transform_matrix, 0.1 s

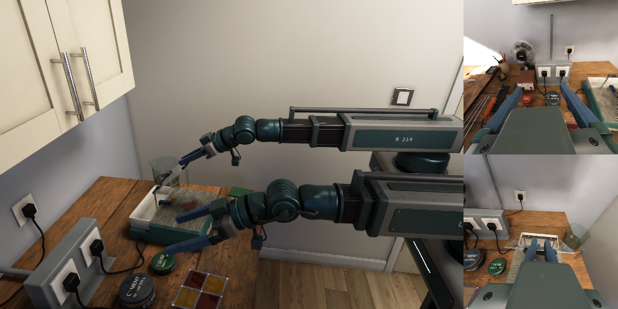R 776 -128 293, 84 -7 -54, -9 -100 0, 15. L 683 222 322, 90 8 -42, 9 -100 1, 80. Camera 496 663 778, 13 -86 -49, -99 -15 0
right matrix: 0.542 -0.086 0.836 0.776 -0.046 -0.996 -0.073 -0.128 0.839 0.001 -0.544 0.293; gripper: 0.015
left matrix: 0.416 0.094 0.904 0.683 0.049 -0.995 0.081 0.222 0.908 0.011 -0.419 0.322; gripper: 0.080

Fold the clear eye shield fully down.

right matrix: 0.677 -0.086 0.731 0.756 -0.060 -0.996 -0.062 -0.127 0.734 -0.002 -0.680 0.261
left matrix: 0.417 0.094 0.904 0.683 0.050 -0.995 0.081 0.222 0.908 0.011 -0.420 0.323
